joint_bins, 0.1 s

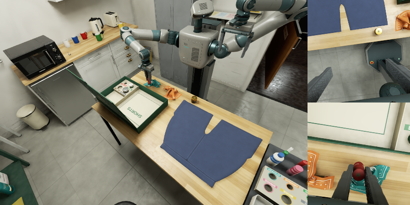R joints 109 48 -109 129 -83 78 -102, 466 -221 138, 0 0 -100, 0 -100 0, 27. L joints 19 133 23 122 -30 98 -142, 270 350 482, 0 0 -100, 0 -100 0, 128. Torso joints 673. Base. Camera 1166 576 978, -45 -50 -74, -66 75 -11

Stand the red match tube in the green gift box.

129 136 126 122 128 130 114 46 128 128 128 128 128 128 128 255 127 128 128 128
